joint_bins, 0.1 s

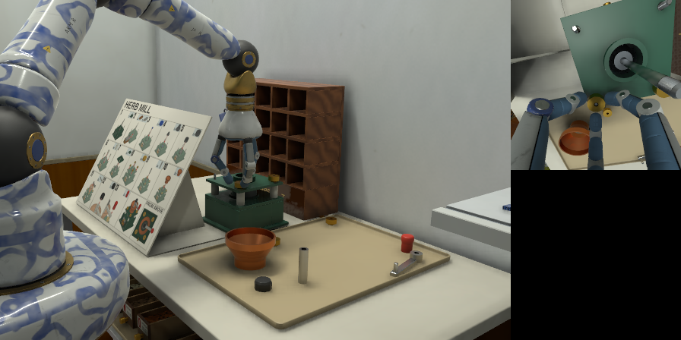R joints -47 40 -44 91 32 60 35, 543 154 947, 2 1 -100, 76 -65 0, 29, tips 0 -23 146, 19 11 146, -19 11 147. Torso joints 527. Base. Camera -52 -717 1219, 57 79 -23, 81 -59 1

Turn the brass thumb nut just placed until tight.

134 126 138 128 120 125 94 54 128 128 128 129 128 129 128 128 128 128 128 128 128
